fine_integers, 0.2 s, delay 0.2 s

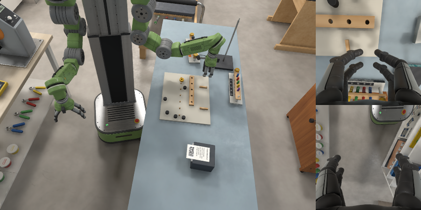R 423 -263 62, 0 0 -100, 0 100 0, 126, tips 18 -74 147, 18 74 147, -18 74 147, -18 -74 147. L 235 583 79, 0 0 -100, -96 28 0, 25, tips 18 21 146, 18 -20 146, -18 -20 146, -18 20 146. Base. Camera 1169 35 1143, -56 15 -82, 18 98 5
42296,-26254,6212,-9,-31407,8,12610,1843,-7385,14667,1842,7367,14672,-1842,7367,14672,-1842,-7367,14672,23492,58270,7893,18816,-25153,-59,2547,1845,2120,14640,1842,-2027,14601,-1842,-2033,14633,-1842,2035,14631,0,0,0

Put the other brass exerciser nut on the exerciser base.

42262,-26336,6208,-9,-31412,-8,12610,1843,-7381,14669,1842,7362,14675,-1842,7362,14675,-1842,-7362,14675,23468,58212,7920,18806,-25160,-58,2596,1845,2142,14647,1842,-2059,14611,-1842,-2069,14621,-1842,2072,14620,-573,-6322,3
